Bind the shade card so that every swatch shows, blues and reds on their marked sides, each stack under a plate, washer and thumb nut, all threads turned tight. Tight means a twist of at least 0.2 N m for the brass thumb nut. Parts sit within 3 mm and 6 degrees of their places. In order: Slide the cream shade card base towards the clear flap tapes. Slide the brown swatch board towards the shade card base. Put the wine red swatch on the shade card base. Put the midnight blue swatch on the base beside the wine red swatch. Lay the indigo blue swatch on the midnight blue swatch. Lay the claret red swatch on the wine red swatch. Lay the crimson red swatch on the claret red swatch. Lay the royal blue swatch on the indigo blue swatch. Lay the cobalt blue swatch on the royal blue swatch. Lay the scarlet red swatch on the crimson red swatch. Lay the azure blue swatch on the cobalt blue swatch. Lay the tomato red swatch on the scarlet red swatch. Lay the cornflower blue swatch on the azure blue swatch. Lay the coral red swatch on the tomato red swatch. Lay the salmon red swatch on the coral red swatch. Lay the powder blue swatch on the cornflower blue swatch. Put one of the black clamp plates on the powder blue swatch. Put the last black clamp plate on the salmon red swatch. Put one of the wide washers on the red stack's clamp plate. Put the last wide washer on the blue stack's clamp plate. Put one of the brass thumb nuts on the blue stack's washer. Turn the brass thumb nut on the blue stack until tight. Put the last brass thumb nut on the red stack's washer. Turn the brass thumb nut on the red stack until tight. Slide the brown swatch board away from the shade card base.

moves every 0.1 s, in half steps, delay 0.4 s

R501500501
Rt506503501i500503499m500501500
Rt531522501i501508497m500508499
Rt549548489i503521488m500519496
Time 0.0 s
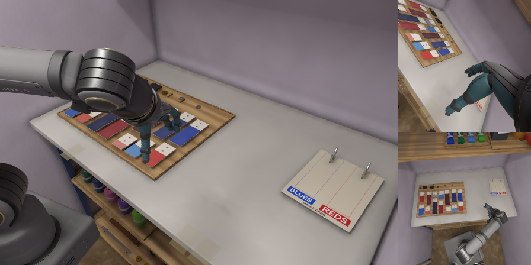C539 R478595355500600500542500591081t513490603i518589604m503590605e392548336

Rt543570472i504527481m500530487
Rt511576460i504523481m500529483
Rt488557467i502514486m500516489
Rt485530482i501503497m500508493
Rt492509495i499499501
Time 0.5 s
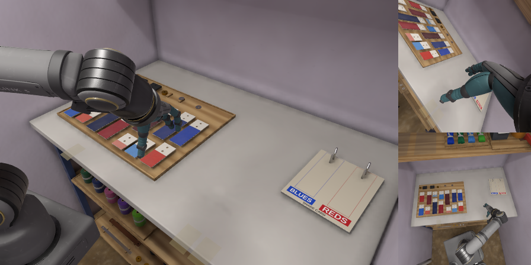C539 R478595355500600500542500591078t541507604i519597601m503598604e392548336

Rt496494506i494479516m500481512
Rt492482511i492451523m500437513
Rt482470509i494433517m501415484
Rt473463500i497446506m502435464
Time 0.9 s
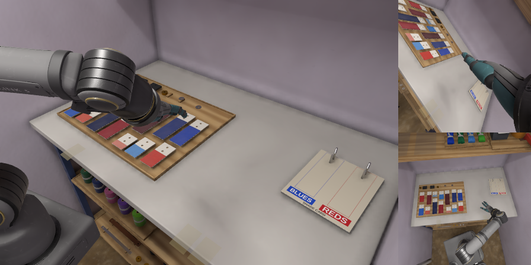C539 R478595355500600500542500591026t554583564i522618585m503625590e392548336

Rt475469493m502470465
Rt484481494i500488498m501494484
Rt493491497i500495499m500498494
Rt496495499i500498500m500499495
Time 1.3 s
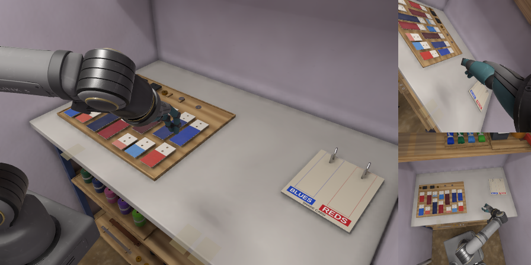C539 R478595355500600500542500591000t543569575i514576607m503567602e392548336

R504508518501500499500i501495499
R507520544506502497500t498498499
R512534579510502496500m500500499
R515546607514502494500
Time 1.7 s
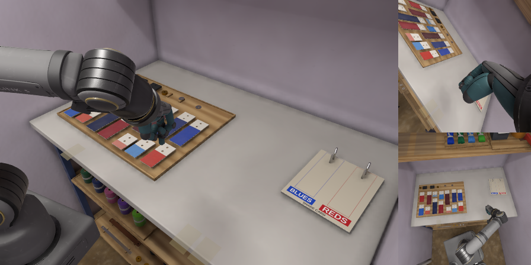C539 R478595355500600500542500591000t520540568i514545606m505537567e392548336

R516556626516502493500
R516560634517504491500
R518562639517504491500
R518562639517504491500
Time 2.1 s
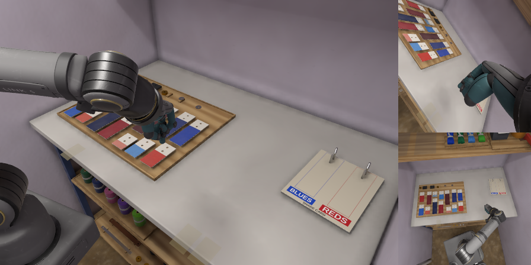C539 R479597360501600502542498591000t518537568i515540605m505536563e392548336

R519564640518504490500
R519564640518504490500
R519564640518504490500
R519564637518504490500
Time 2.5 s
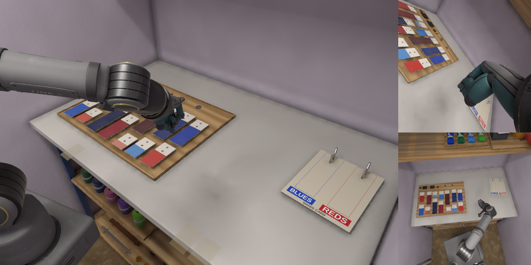C539 R481606380505599511543488589000t518537567i515540605m505537563e395548338

R518564639518504490500
R518564639518504490500
R519564640518504490500
R520562638518504490500
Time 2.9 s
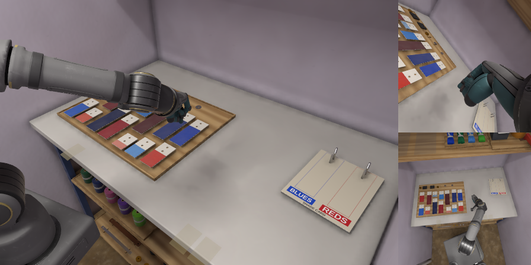C539 R484616402510598520544478587000t518537567i515540605m505537563e403548342

R519560629517504491500
R516552614514502491500
R513538583510502493500
R509522548
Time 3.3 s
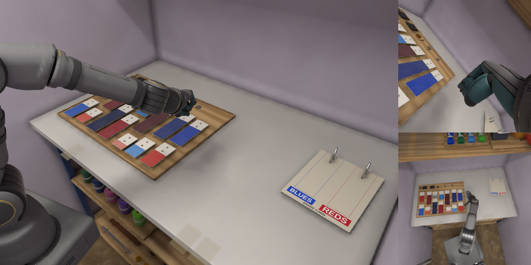C539 R487626424515595529544468584000t518537567i515540605m505537563e414551351

hold
hold
hold
R501500501
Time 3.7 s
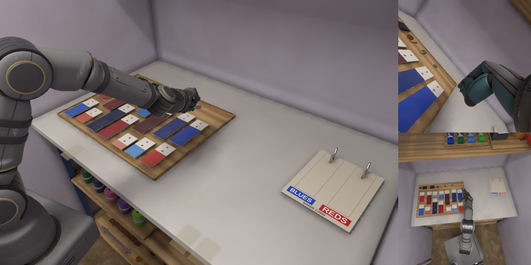C539 R490634443519592535544460580000t518537567i515540605m505537563e423558361

B500499500
B501493497
B502483491
B503470485
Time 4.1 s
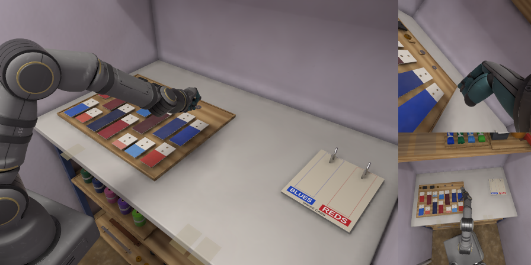C539 R490635445520591536544458580000t518537567i515540605m505537563e424559363

B503458479
B504448475
B504440471
B504434468
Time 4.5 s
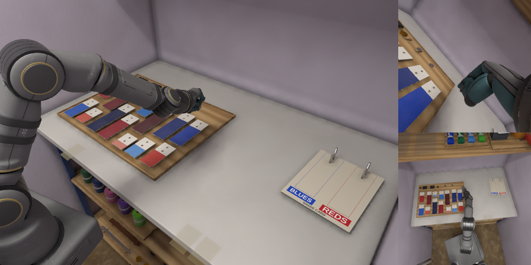C539 R495635443521591536545458579000t518537567i515540605m505537563e427559362

B504429465
R501498499 B505428465
B505429465
B505433467
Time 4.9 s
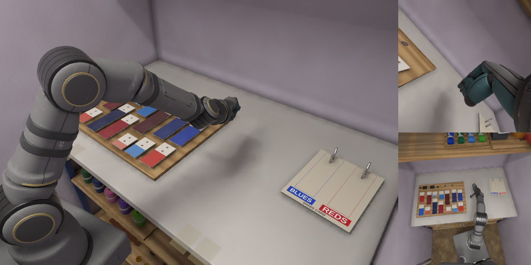C539 R524635427524591535550458576000t518537567i515540605m505537563e448559353

B504439470
B504447474
B503456478
B503467483
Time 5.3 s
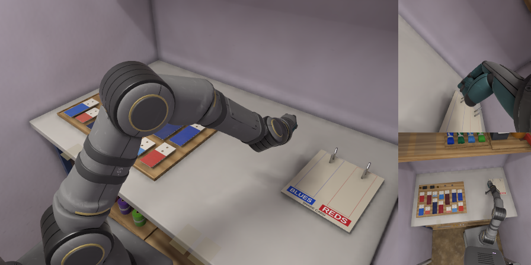C539 R560635403527591532558458570000t518537567i515540605m505537563e476559336

B502479490
hold
hold
hold
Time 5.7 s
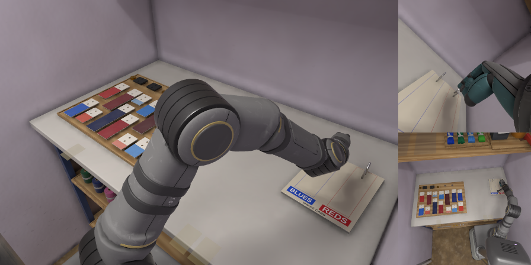C539 R584635383529591530562458566000t518537567i515540605m505537563e497559321

hold
hold
R513506515
R527512535
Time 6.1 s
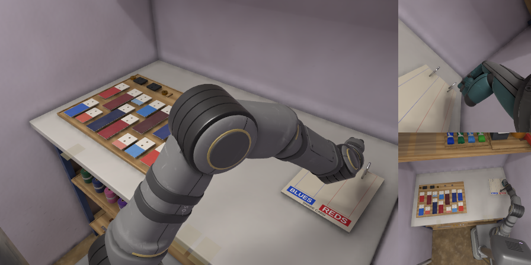C539 R588635380529591530563458565000t518537567i515540605m505537563e502559318

R547524561
R563530582
R574538596
R580542604500498500500
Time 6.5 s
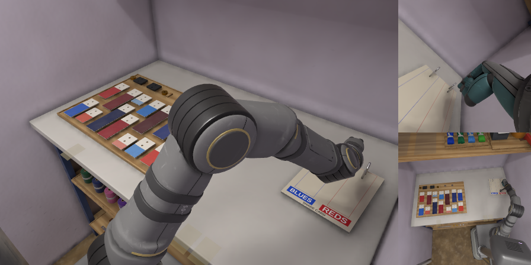C539 R588636381529591530563458565000t518537567i515540605m505537563e502559318

R581542600
R581542592501500499500
R571538576
R554536565
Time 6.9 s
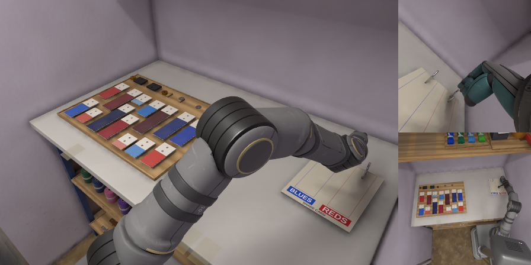C539 R597641393529591530563459566000t518537567i515540605m505537563e511567324

R531530545
R516524527
R506514511
hold
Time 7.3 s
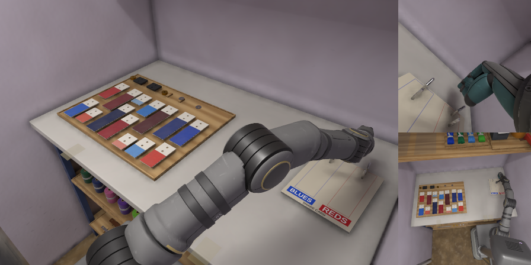C539 R609648407529591530563459566000t518537567i515540605m505537563e520585332

hold
hold
hold
hold
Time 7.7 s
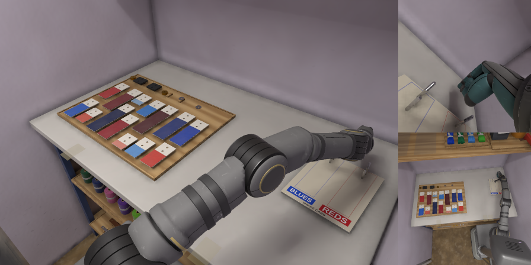C539 R612651412529591530563458566000t518537567i515540605m505537563e521595338

hold
R503502494
R503506492500502500500
R504516490
R503528494
R501546499
R500558500
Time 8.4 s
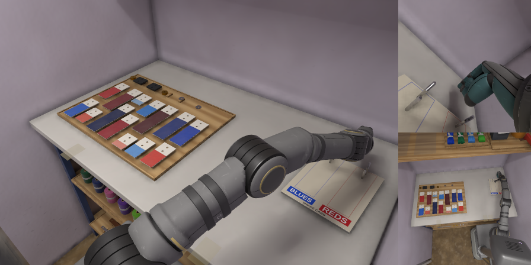C539 R612652411529591530563458566000t518537567i515540605m505537563e521596338

R501560499
R501554499
R500542500
R500532500
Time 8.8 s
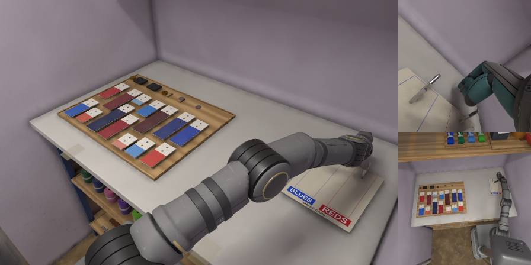C539 R612656411529591530563458565000t518537567i515540605m505537563e522597337

R500522500
R500514500
hold
hold
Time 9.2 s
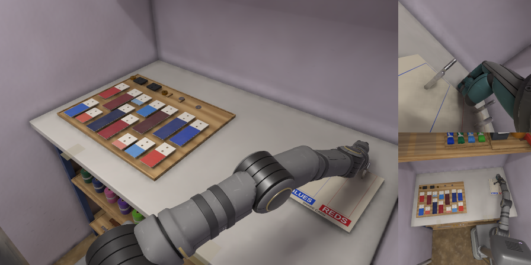C539 R613665411529591530563458565000t518537567i515540605m505537563e525603336

hold
hold
R497512492
R491508489
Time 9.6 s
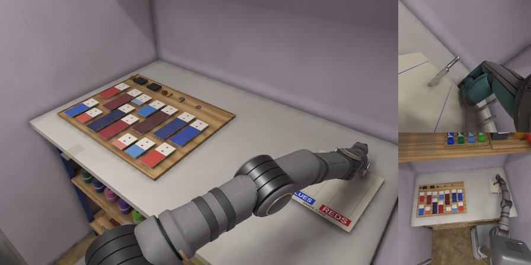C539 R613665411530590530563457565000t518537567i515540605m505537563e525605335

R484508487e508474475
R483506483i500498499e500468492
R483504483i500497499
R484504482i500497499
R487504485i500494498
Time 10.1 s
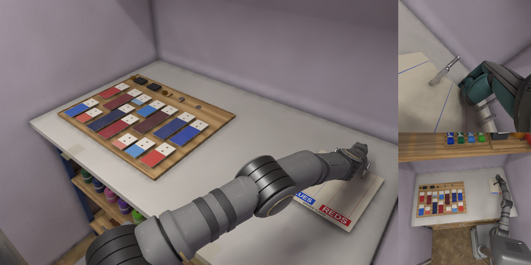C539 R612666410530590531563457565000t518537567i514542605m505537563e526604334

R487504485
R489504486i501493498
R489504486
R489502486i501490497
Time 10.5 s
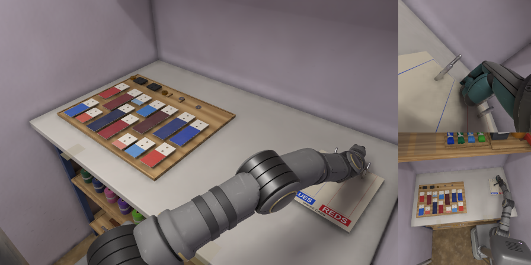C539 R610666408530591530563458565000t518537567i513546606m505537563e525599333

R487502485i502487496
R486502480497500503500i502485496
R483502477496500504500i503482495
R480500475494500506500i503478494
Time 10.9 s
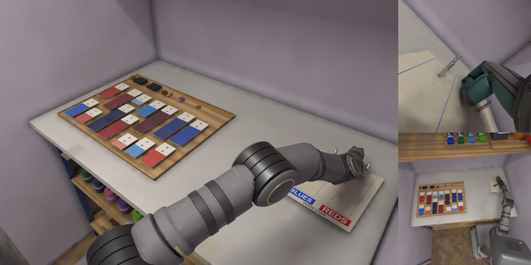C539 R608666406530591530563458565000t518537567i513550607m505537563e524596334

R477502472494500506500i504475493
R477502472493500507500i505472492
R476502470493502507500i505469491
R477502469493502507500i506465490
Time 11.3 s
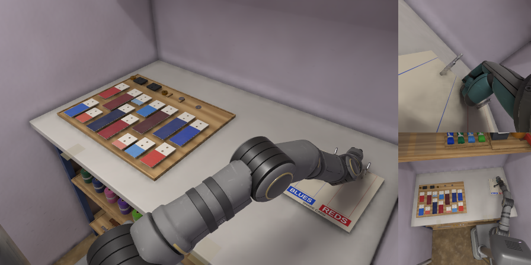C539 R607666405529591530563458565000t518537567i512556608m505537563e523593334

R476504468492500506500i507462489
R473504468492500506500i506460488
R474508466490500507500i507458488
R476518470492500509500
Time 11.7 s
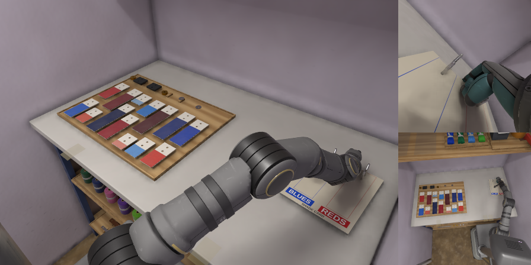C539 R604666403526592528564462567000t518537567i511562608m505537563e522590333

R480522477490500510500i505476488
R480524477490500510500i505479488e504490479
R479524476490502510500i505479488e506490480
R480526477490500510500
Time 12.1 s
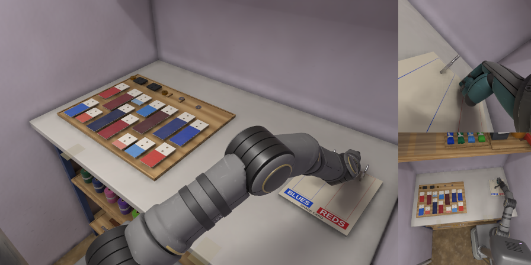C539 R601663399525593525565464567000t518537567i514543605m505537563e521585331

R480526477
R481526476490500507500i504483490
R480526475490500507500i504484491
R480526475490502510500i504485491
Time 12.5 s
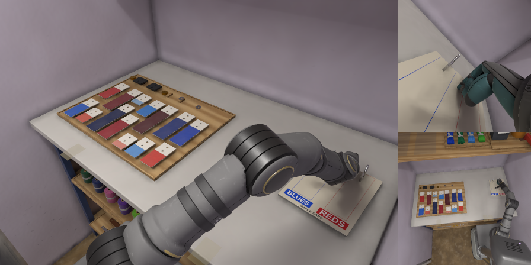C539 R598663396522595522566469568000t518536568i515535603m505537563e521583328

R480526475490500510500i504485492
R481526476490500510500i503486492
R483526475490500510500i503487493
R483526475i503488493
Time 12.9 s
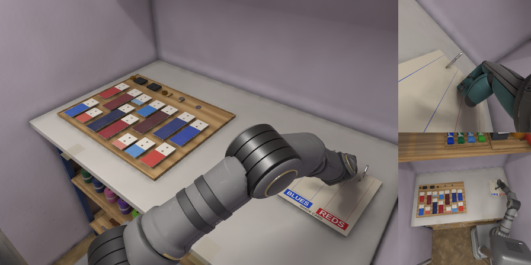C539 R596663394519596520567473569000t517536568i515535603m505537563e521580325

R483526475490500507500i503488493
R483526475490500507500i503488494
R481526476489500509500
R481526476490500510500
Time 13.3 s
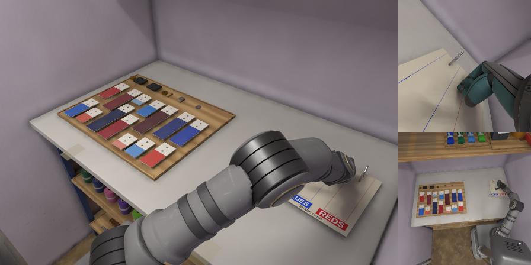C539 R593663391516597516568477570000t517536568i515535603m505537563e523579319

R483524475490500510500i502490495
R483524475492500509500i502490495
R480524475490500507500i502491495
R480526475490500507500i502491496
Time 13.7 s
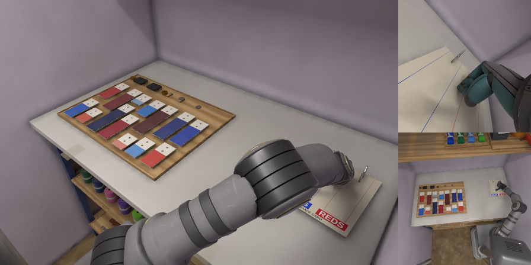C539 R590663388513598513568481571000t518536568i515536603m505537563e523579314

R480526475490500507500i502492496
R481526476492500509500i501496498
R481526473492500509500i501496498
R481526473490502510500i501493497
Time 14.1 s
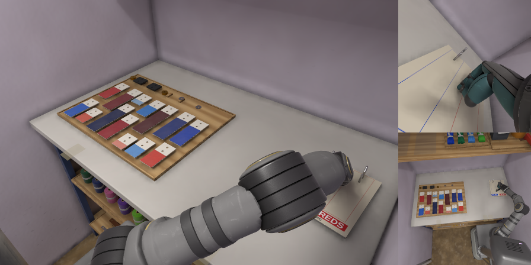C539 R587663385510599510569486571000t518536568i515535603m505537563e524579309

R480528472489502509500i501493497
R480528472489500509500
R480526475489500509500i501493497
R480526475490500510500
